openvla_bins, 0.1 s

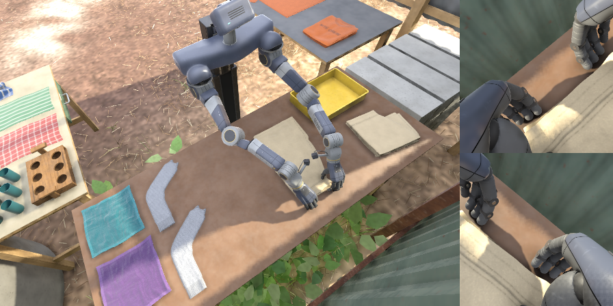R 378 221 1176, 18 42 89, 69 59 -42, 53, tips 15 13 124, 21 80 125, 4 81 125, -13 80 121, -28 82 109. L 490 153 1207, -5 57 82, -34 -78 52, 52, tips 15 -13 124, 21 -80 125, 4 -81 125, -12 -80 122, -28 -82 110. Base. Camera 1959, -9 -53 -84

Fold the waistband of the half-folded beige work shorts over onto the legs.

127 127 129 128 128 128 71 128 137 126 128 123 127 128 125 128 128 128 128 128 128 128 128 128 128 128 128 128 72 129 119 126 128 133 127 128 131 127 128 129 128 128 128 128 128 128 128
